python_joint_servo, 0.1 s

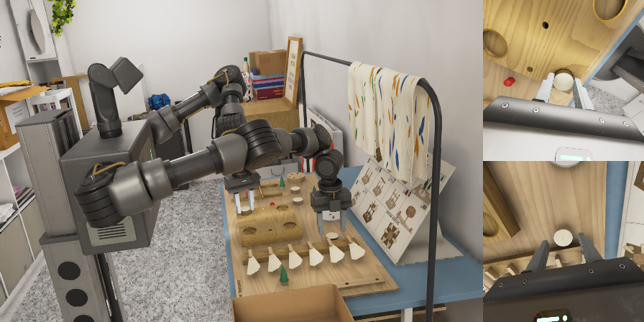R joints 102 -8 -127 49 -67 34 -121, 649 -59 790, 0 0 -100, 100 1 0, 56. L joints 115 16 -117 128 -61 8 123, 404 130 807, 0 0 -100, -96 -26 0, 36. Torso joints 572. Base. Camera 349 -1137 1407, 5 95 -32, 99 -8 -11
right.servo_j([1.787, -0.139, -2.216, 0.849, -1.174, 0.597, -2.107])
right.gripper.move(0.056)
left.servo_j([2.006, 0.283, -2.036, 2.229, -1.060, 0.138, 2.150])
left.gripper.move(0.036)
torso.move(0.572)
base.move(0.000, 0.000, 0.000)

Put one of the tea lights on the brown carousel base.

left.servo_j([1.994, 0.281, -2.041, 2.227, -1.059, 0.124, 2.148])
left.gripper.move(0.033)
